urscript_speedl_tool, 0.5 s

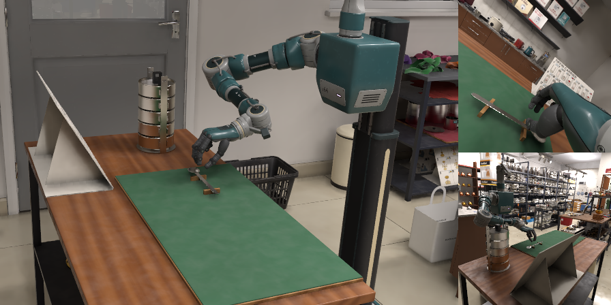R -42 661 1718, -45 87 -21, -79 -50 -36, 18, tips 16 28 124, 24 61 125, 6 61 125, -10 40 65, -21 39 59. Base. Camera 737, 2 34 94, 100 -5 0

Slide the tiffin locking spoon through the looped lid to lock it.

speedl(in_tool([0.000, -0.002, 0.005, 0.00, 0.00, 0.00]), a=5)
rq_move(210)
set_thumb([0.000, 0.001, 0.000])
set_index([0.000, 0.000, 0.000])
set_middle([0.000, 0.000, 0.000])
set_ring([0.000, 0.000, 0.000])
set_little([0.000, -0.001, 0.002])
set_base([0.000, 0.000, 0.000])
